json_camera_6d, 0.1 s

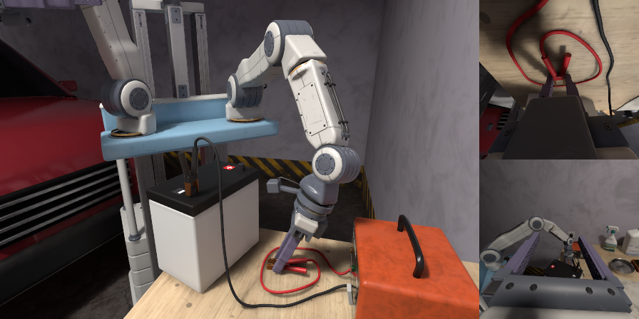R -260 -260 452, 100 5 -1, -4 54 -84, 80. L 84 216 584, -36 85 38, -23 32 -92, 24. Camera 411, -3 -95 -32
{"right": {"position": [-0.260, -0.260, 0.452], "rotation": [0.034, -0.842, -0.538, -0.037, 0.537, -0.843], "gripper": 0.080}, "left": {"position": [0.084, 0.216, 0.584], "rotation": [0.905, 0.418, -0.081, -0.229, 0.318, -0.920], "gripper": 0.024}}

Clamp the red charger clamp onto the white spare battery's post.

{"right": {"position": [-0.260, -0.260, 0.452], "rotation": [0.034, -0.842, -0.538, -0.037, 0.537, -0.843], "gripper": 0.080}, "left": {"position": [0.085, 0.207, 0.580], "rotation": [0.916, 0.390, -0.100, -0.237, 0.323, -0.916], "gripper": 0.000}}
